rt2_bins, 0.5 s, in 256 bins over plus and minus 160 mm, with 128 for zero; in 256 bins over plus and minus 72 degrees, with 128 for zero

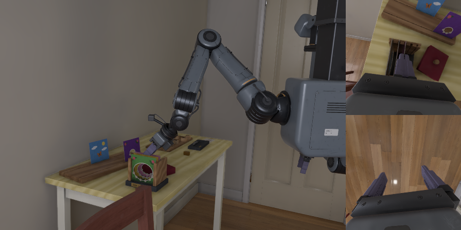R 595 -243 707, 5 14 -99, 95 -30 0, 94. L 143 666 930, 33 56 -76, 86 -51 0, 1. Base. Camera -1152 715 1338, 98 -11 -19, -10 -99 4

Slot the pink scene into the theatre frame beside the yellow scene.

0 128 128 128 128 128 128 0 128 128 130 127 128 128 221 128 128 128
